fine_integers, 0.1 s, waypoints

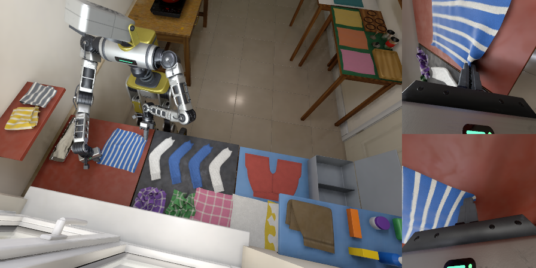R 556 -145 794, 0 0 -100, 62 -78 0, 0. L 338 90 802, 69 -1 -72, -72 1 -69, 3. Base. Camera 776 557 1980, -43 -9 -90, -25 97 2
55558,-14480,79423,29665,10305,-25,0,33762,8995,80250,-17631,17934,-7219,274,0,0,0

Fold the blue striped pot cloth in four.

55550,-14608,79218,29617,10240,76,0,34283,8933,80254,-19303,19678,-4897,0,0,0,1
